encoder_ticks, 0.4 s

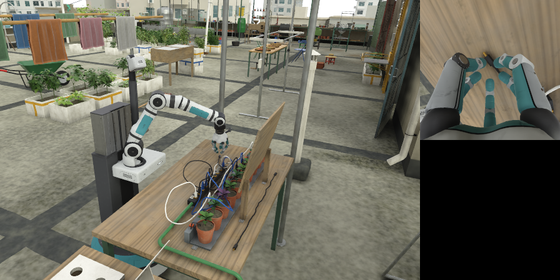R joints -32 21 93 15 62 102, 514 351 67, -5 24 -97, 22 -95 -24, 34, tips 0 -24 146, 23 -7 147, 15 21 146, -15 20 146, -24 -8 146. Torso joints 480. Base. Camera 1235 -1435 983, -37 84 -40, 91 42 3
1685,2289,3105,2218,2752,3213,34,0,-24,146,23,-7,147,15,21,146,-15,20,146,-24,-8,146,480,0,0,2048

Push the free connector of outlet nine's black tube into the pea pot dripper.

1680,2295,3100,2163,2764,3244,20,0,-16,144,11,-4,141,8,10,142,-8,11,142,-13,-4,142,479,0,0,2048
